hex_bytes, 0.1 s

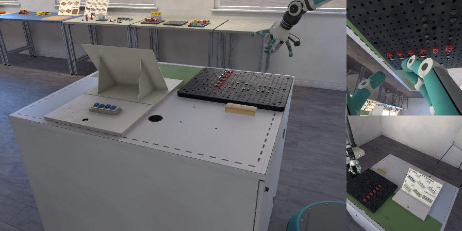R 478 429 1547, -34 87 37, -93 -37 1, 147, tips 0 -118 127, 9 -4 147, 5 9 147, -69 95 130, -35 -11 147. Base. Camera 624, -2 45 89, 100 4 0

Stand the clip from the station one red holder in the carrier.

7FD7FE80180080080012E8008008008008008008008008008008008008008008008716BD831
